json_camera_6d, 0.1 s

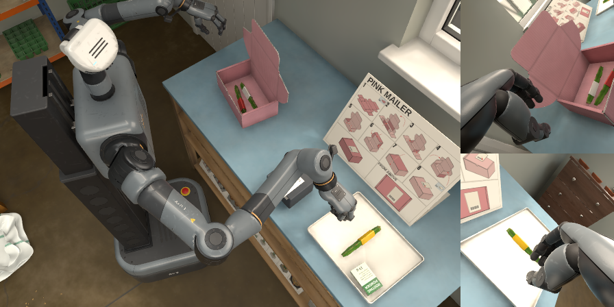R 330 168 1228, 6 50 86, 73 57 -38, 18, tips 17 29 123, 25 64 125, 6 64 125, -13 40 67. L -64 -462 1520, 31 43 85, -94 -2 35, 38, tips 17 -20 123, 26 -74 125, 6 -74 124, -13 -40 67. Base. Camera 1288, -7 -51 -86
{"right": {"position": [0.330, 0.168, 1.228], "rotation": [0.681, -0.653, 0.331, 0.730, 0.568, -0.381], "gripper": 0.018, "thumb": [0.017, 0.029, 0.123], "index": [0.025, 0.064, 0.125], "middle": [0.006, 0.064, 0.125], "ring": [-0.013, 0.040, 0.067]}, "left": {"position": [-0.064, -0.462, 1.520], "rotation": [-0.171, 0.903, -0.395, -0.936, -0.024, 0.351], "gripper": 0.038, "thumb": [0.017, -0.020, 0.123], "index": [0.026, -0.074, 0.125], "middle": [0.006, -0.074, 0.124], "ring": [-0.013, -0.040, 0.067]}, "base": [0.000, 0.000, 0.000]}

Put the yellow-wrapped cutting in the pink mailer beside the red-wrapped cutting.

{"right": {"position": [0.365, 0.213, 1.205], "rotation": [0.765, -0.580, 0.280, 0.641, 0.639, -0.426], "gripper": 0.018, "thumb": [0.017, 0.030, 0.123], "index": [0.025, 0.064, 0.125], "middle": [0.006, 0.065, 0.125], "ring": [-0.013, 0.040, 0.066]}, "left": {"position": [-0.063, -0.462, 1.521], "rotation": [-0.171, 0.903, -0.395, -0.936, -0.024, 0.351], "gripper": 0.038, "thumb": [0.016, -0.020, 0.123], "index": [0.026, -0.074, 0.125], "middle": [0.006, -0.074, 0.124], "ring": [-0.013, -0.040, 0.067]}, "base": [0.000, 0.000, 0.000]}
